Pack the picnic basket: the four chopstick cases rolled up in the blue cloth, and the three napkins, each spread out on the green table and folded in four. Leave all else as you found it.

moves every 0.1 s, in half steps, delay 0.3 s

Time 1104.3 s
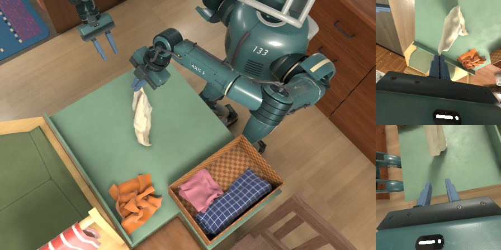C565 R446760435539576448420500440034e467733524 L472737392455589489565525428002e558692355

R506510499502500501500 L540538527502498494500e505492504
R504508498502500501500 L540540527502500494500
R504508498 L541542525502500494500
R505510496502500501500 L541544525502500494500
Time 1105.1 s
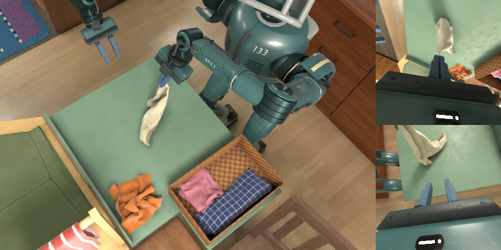C565 R448764435537578450420500440031e467734525 L490753405461591489567520429002e559691355

R504508495502500501500 L535548520502500497500e491506506
R504506495502500501500 L532550521504500495500e486510505
R505506494502500501500 L530550520504500495500
R505506494503500502500 L531552518504500495500
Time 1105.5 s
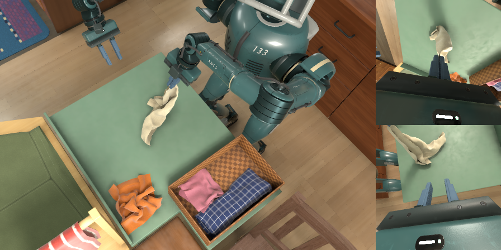C565 R449766434537579451420500440031e467735525 L497764410465593491568519430002e558692356

R504506495 L530554517504500495500
R504504495502500501500 L527554515504502495500
R504506495502500501500 L525556513
R504506495502500501500 L523558512502500497500e477518515
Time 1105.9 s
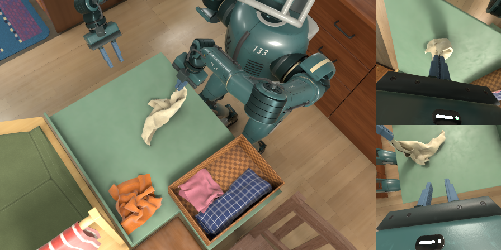C565 R450767433536580452420500440031e466735524 L504775414468594493569519430002e554694357

R502506497502500501500 L520556510502500497500
R502504497502500501500 L517552507502500497500
R502504497 L515546506502500497500
L510532503
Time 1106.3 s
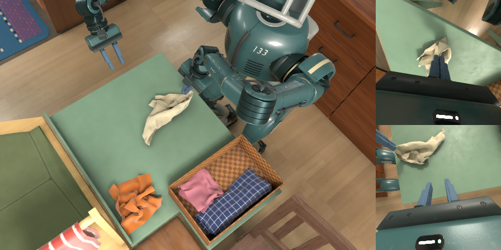C565 R450768432535581453420500440031e466735523 L509787417470595495569518430002e549699359

L506518502
R500500500 L503508500
hold
hold
